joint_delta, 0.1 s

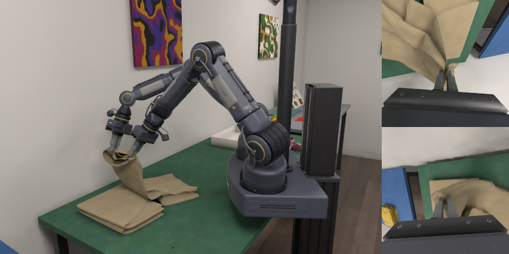R joints -9 54 3 62 -10 50 -139, 666 -68 1022, 26 29 -92, -42 -83 -38, 9. L joints -43 50 -15 92 -55 34 42, 567 -17 1019, 57 9 -82, 42 82 38, 7. Torso joints 587. Base. Camera 210 1107 1416, 10 -97 -24, -100 -10 -2

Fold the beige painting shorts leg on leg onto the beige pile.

R506528513489508468497497 L498521469507471474526499 B500500500
